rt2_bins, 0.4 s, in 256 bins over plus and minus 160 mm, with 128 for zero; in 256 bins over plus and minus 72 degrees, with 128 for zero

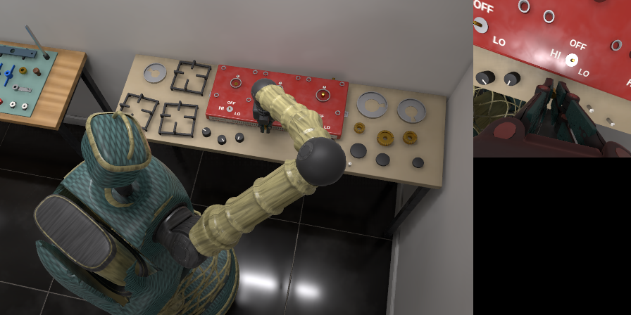R 573 -103 913, 0 0 -100, 51 -86 0, 9. Base. Camera -60 -636 2482, 27 31 -91, 63 -77 -8

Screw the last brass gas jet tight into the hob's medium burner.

0 138 153 159 128 128 182 236 128 128 128
